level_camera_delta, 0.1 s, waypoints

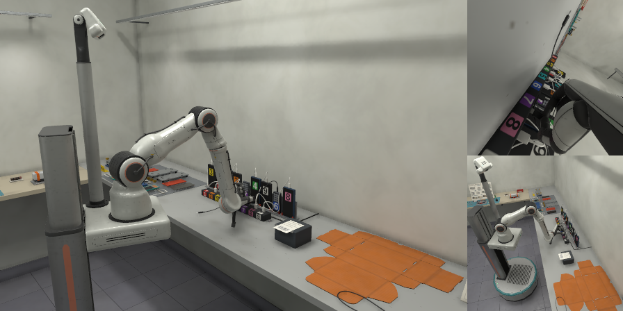R 80 679 1862, 74 19 64, -66 0 75, 0, tips 24 57 155, 27 74 157, 9 64 89, -15 61 79, -32 59 72. Base. Camera 1538, 0 24 97, 100 1 0

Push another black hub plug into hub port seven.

R498506500499491500500t502508496i501493495m500500500r500500500l501500500 B500501500
